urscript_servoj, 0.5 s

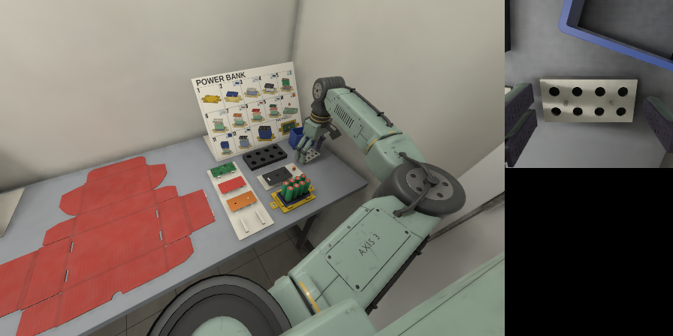R joints 85 99 -87 75 97 -95 -23, 641 -442 26, 0 0 -100, 24 -97 0, 98. Torso joints 559. Base. Head -22 46. Camera 231 -31 490, 64 -26 -72, -38 -93 0
servoj([1.4817, 1.7240, -1.5157, 1.3172, 1.7009, -1.6612, -0.4017])
rq_move(46)
set_torso([0.559])
set_base([0.000, 0.000, 0.0000])
set_head([-0.3890, 0.7995])

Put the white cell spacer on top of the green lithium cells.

servoj([1.4834, 1.7057, -1.5234, 1.3244, 1.6863, -1.6486, -0.3990])
set_head([-0.3872, 0.7996])
